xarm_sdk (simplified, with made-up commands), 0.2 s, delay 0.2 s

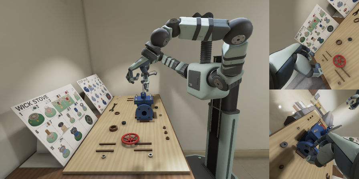R 431 -123 149, 0 0 -100, 25 97 0, 8, tips 15 24 91, 15 52 92, 5 38 54, -8 36 48. L 559 289 300, -1 0 -100, -98 21 1, 16, tips 14 -19 91, 14 -59 92, 5 -36 62, -8 -34 55. Base. Camera 637 848 417, -11 -96 -24, -99 13 -6
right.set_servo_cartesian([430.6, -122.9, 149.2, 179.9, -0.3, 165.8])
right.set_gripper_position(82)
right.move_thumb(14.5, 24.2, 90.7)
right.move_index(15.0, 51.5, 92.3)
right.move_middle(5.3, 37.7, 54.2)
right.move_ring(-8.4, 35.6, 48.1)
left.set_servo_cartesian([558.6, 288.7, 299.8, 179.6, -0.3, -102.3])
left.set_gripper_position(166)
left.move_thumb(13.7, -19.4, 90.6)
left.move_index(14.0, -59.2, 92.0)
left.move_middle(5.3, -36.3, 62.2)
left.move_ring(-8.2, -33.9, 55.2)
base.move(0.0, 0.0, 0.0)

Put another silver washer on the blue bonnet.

right.set_servo_cartesian([430.8, -122.9, 149.2, 180.0, -0.3, 165.8])
right.set_gripper_position(0)
right.move_thumb(15.2, 28.4, 89.3)
right.move_index(15.9, 46.2, 90.0)
right.move_ring(-8.4, 35.7, 48.1)
left.set_servo_cartesian([558.9, 288.8, 299.7, 179.6, -0.3, -102.3])
left.set_gripper_position(170)
left.move_thumb(13.7, -19.5, 90.6)
left.move_index(14.0, -59.3, 92.0)
left.move_middle(5.3, -36.7, 61.8)
left.move_ring(-8.2, -33.8, 55.3)
base.move(0.8, -22.4, 4.4)
